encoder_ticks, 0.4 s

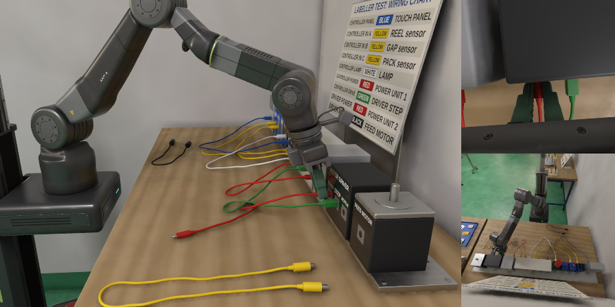R joints 22 53 56 8 54 -25, 696 -297 921, 31 0 -95, -1 -100 0, 11. Torso joints 432. Base. Camera 454 -1025 1242, 6 95 -30, 100 -7 -1
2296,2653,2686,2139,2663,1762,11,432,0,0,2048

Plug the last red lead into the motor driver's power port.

2297,2650,2691,2143,2656,1759,23,432,0,0,2048
